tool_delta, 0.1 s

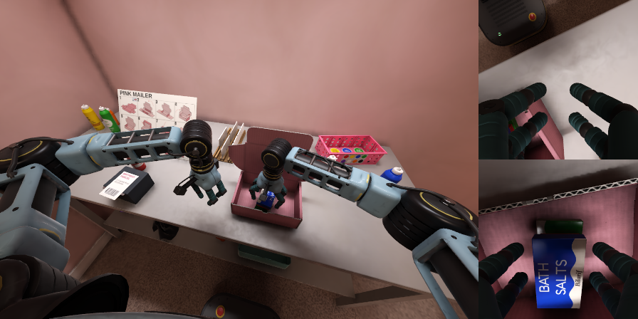R 102 517 321, 0 100 0, -91 0 41, 71, tips 19 -44 131, 19 44 131, -19 43 131, -19 -43 131. L -95 438 281, -1 100 0, -78 -1 63, 23, tips 19 20 131, 19 -20 131, -19 -20 131, -19 20 131. Base. Head 14 45. Camera 572, 0 71 71, 100 0 0

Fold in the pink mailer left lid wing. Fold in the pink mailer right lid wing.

R500500459500500500501t500500500i500500500m500501500r500499500 L500500500500500500501t500500500i500500500m500500500r500500500 B500500500 E499500
